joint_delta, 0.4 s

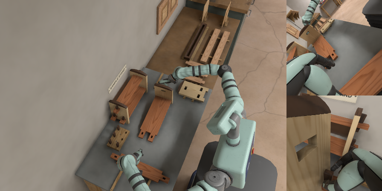R joints 76 87 -68 91 125 -37 30, 621 -320 898, 2 55 -83, 100 -1 2, 14, tips 13 21 104, 12 58 106, 5 36 62. L joints 94 81 -71 94 156 -83 -37, 526 237 956, 0 0 -100, 0 100 0, 81, tips 13 10 103, 18 -85 105, 3 -90 105. Torso joints 153. Base. Camera 217 750 2363, 27 -54 -80, -91 -42 -3

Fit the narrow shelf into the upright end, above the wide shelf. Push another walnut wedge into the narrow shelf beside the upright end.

R557528525486537395549500t500499500i500500500m500501499 Lt500500500i500497498m500500500 B500500500
